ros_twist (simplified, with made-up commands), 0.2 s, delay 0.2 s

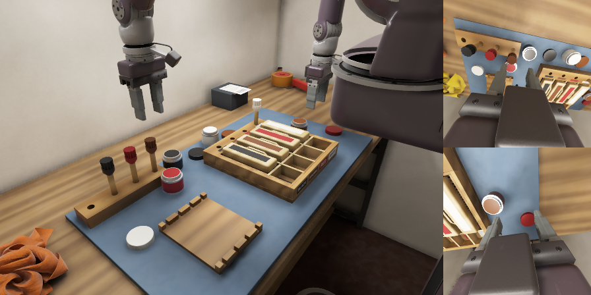R 342 -318 919, 1 0 -100, 0 -100 0, 70. L 542 197 1007, 0 -1 -100, 1 -100 1, 43. Base. Camera -7 579 1276, 56 -66 -50, -77 -64 -2

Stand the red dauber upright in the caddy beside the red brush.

right_twist: {linear: {x: 0.000, y: 0.002, z: 0.001}, angular: {x: 0.00, y: 0.00, z: 0.00}}
right_gripper: {position: 0.070}
left_twist: {linear: {x: -0.009, y: 0.111, z: -0.111}, angular: {x: 0.00, y: 0.00, z: 0.00}}
left_gripper: {position: 0.043}
cmd_vel: {linear: {x: 0.000, y: 0.000}, angular: {z: 0.00}}
